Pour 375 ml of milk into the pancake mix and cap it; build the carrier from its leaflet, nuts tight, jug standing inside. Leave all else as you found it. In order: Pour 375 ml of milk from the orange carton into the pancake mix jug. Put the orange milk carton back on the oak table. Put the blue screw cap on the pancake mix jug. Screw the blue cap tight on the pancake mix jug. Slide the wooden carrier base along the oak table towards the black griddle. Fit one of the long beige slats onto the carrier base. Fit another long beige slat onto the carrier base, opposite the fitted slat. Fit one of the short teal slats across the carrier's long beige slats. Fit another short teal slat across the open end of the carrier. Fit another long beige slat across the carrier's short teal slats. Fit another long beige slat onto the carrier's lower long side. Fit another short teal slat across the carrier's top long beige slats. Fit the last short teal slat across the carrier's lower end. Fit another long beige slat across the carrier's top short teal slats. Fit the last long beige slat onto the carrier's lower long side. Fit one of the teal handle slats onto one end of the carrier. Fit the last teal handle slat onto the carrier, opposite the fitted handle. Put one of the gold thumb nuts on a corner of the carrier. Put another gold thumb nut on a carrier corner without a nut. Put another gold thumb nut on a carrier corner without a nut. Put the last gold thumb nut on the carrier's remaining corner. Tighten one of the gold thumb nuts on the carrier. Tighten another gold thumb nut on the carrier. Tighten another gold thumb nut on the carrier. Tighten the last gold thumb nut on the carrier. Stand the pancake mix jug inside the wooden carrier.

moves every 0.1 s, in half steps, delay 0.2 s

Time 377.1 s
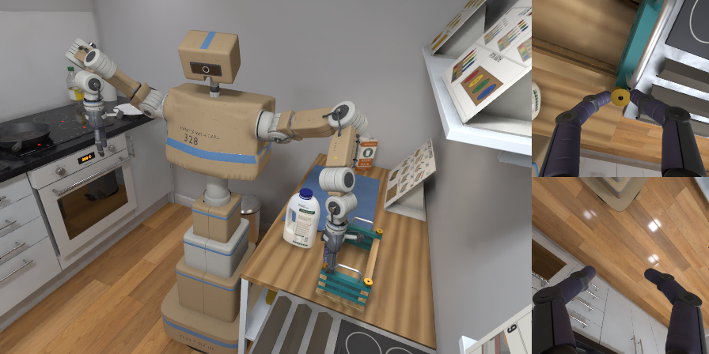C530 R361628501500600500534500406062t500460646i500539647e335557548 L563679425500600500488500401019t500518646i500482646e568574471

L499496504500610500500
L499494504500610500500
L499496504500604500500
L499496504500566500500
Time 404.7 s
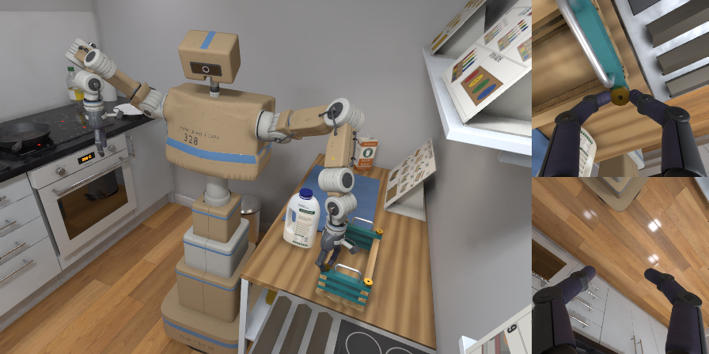C530 R361628501500600500534500406062t500460646i500539647e334557548 L563679425500600500421500438019t500518646i500482646e564572470

L500496503500526500500
hold
L499494502500500500500
Lt500491497i500513496
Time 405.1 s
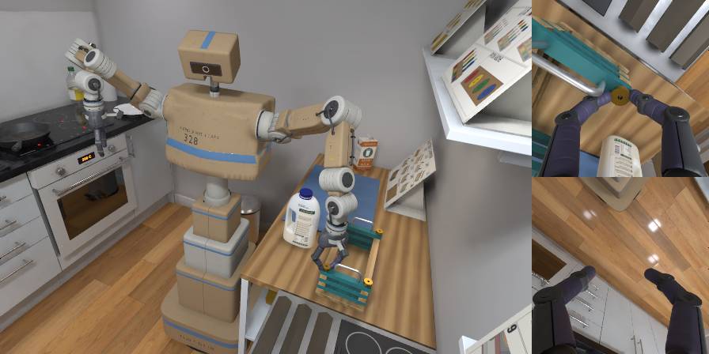C530 R361628501500600500534500406062t500460646i500539647e334557548 L563679425500600500403500475019t500518646i500482646e562570469

Lt500497499i500505499
L499494502500490500500t500501500i500499500
L499496502500448500500t500503500i500497500
L500496503500404500500t500503500
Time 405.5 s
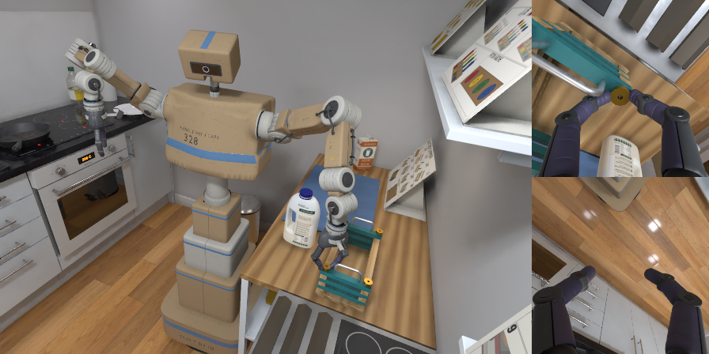C530 R361628501500600500534500406062t500460646i500539647e334557548 L563679425500600500403500475020t500518646i500482647e562570469

L499496504500380500500
L499496504498378499500
L497498503501376498500
L499498502500384500500t500501500
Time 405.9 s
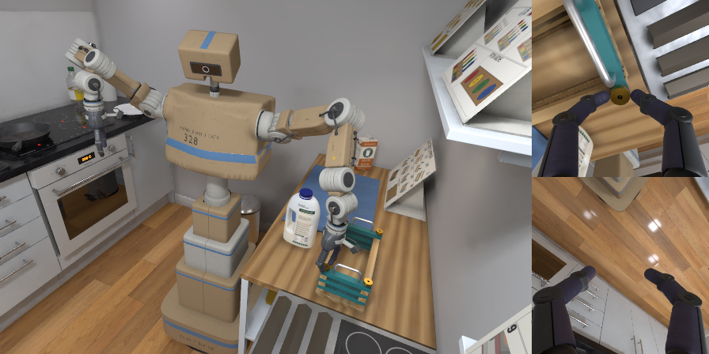C530 R361628501500600500534500406062t500460646i500539647e334557548 L563679425499600500439500420026t500522646i500479646e565572470

L500498503500426500500i500499500
L500496503500470500500t500501500
hold
hold
